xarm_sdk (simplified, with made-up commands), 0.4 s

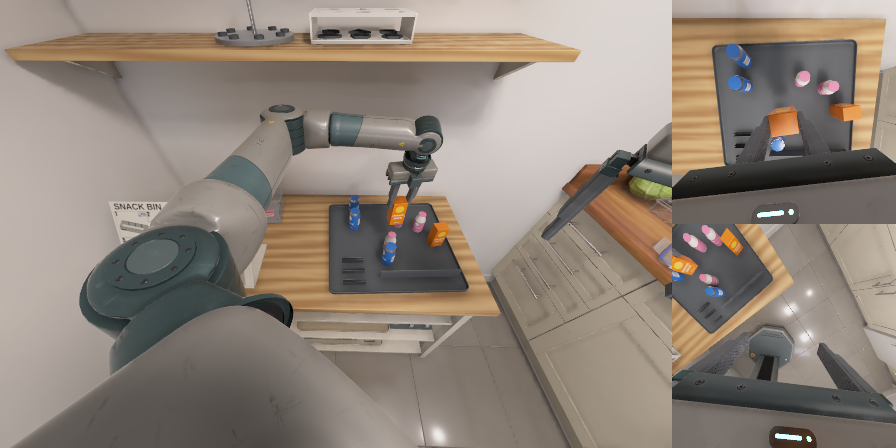R 515 -86 456, 0 0 -100, 0 -100 0, 128. L 660 309 217, 11 14 -98, 80 -60 1, 47. Base. Head 45 47. Camera 113 58 721, 48 48 -73, 71 -71 0
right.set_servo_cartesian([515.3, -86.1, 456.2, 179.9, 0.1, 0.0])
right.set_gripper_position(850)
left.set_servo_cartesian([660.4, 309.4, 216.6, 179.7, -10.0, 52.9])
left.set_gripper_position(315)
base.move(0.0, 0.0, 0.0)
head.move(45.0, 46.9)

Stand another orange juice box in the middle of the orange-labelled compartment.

right.set_servo_cartesian([515.2, -86.3, 456.3, 180.0, 0.0, 0.0])
left.set_servo_cartesian([595.0, 417.7, 214.2, 180.2, -10.1, 52.5])
left.set_gripper_position(248)
head.move(44.9, 46.8)
